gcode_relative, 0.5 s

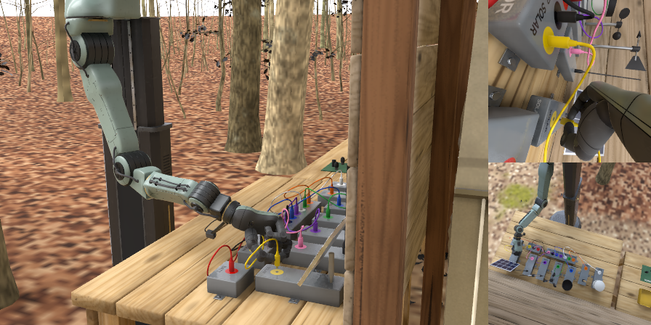R 280 723 81, 53 65 -54, -76 65 3, 0, tips 22 41 129, 24 67 132, 8 54 76, -14 52 68. Base. Camera 1444 1177 625, -88 -41 -23, -42 91 -2

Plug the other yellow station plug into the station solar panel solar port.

G91 G1 X0.7 Y-0.2 Z-9.0 A0.5 B-2.0 C0.5 S0.0
